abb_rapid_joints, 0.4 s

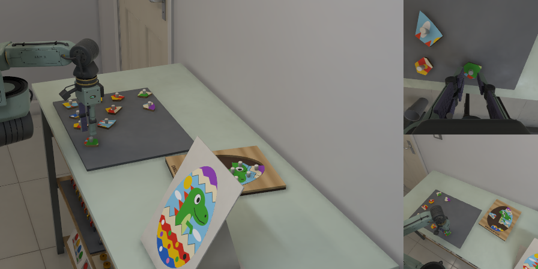R joints -103 95 72 138 -107 -98 -44, 481 169 887, 0 -1 -100, 13 -99 1, 28. Torso joints 611. Base. Camera 126 -1505 1766, 35 81 -47, 92 -39 2
MoveAbsJ [-103.2,95.2,71.9,138.0,-107.4,-97.8,-44.4], vmax, fine, tool0;
g_MoveTo 28.4;
Set_torso [610.6];
Set_base [0.0,0.0,0.0];

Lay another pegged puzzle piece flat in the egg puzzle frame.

MoveAbsJ [-103.2,95.1,72.2,138.1,-107.1,-97.7,-44.7], vmax, fine, tool0;
